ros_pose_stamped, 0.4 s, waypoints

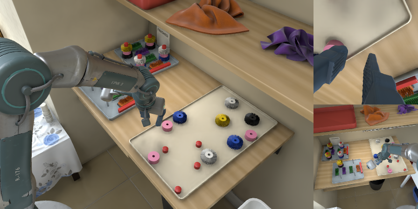R 531 133 83, 21 21 -95, -59 80 5, 29. Base. Camera 155 -412 816, 43 57 -70, 79 -61 -1
pose: {position: {x: 0.5314, y: 0.1334, z: 0.0827}, orientation: {x: -0.307, y: 0.940, z: 0.069, w: 0.133}}
gripper: {position: 0.0285}
base: {forward: 0.0000, left: 0.0000, turn_left: 0.000}

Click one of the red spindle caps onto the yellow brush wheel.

pose: {position: {x: 0.5145, y: 0.0375, z: 0.0628}, orientation: {x: -0.286, y: 0.945, z: 0.070, w: 0.143}}
